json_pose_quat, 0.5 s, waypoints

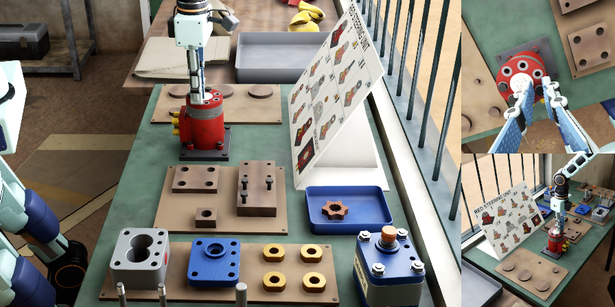R 468 31 968, 0 0 -100, -34 -94 0, 16. Base. Camera 314 -1095 1527, 16 83 -53, 98 -21 -2
{"arm": {"position": [0.468, 0.031, 0.968], "rotation": [0.002, -0.985, 0.173, 0.002], "gripper": 0.016}, "base": [0.000, 0.000, 0.000]}

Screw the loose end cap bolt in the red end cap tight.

{"arm": {"position": [0.464, 0.028, 0.968], "rotation": [0.005, -0.789, 0.614, 0.004], "gripper": 0.008}}
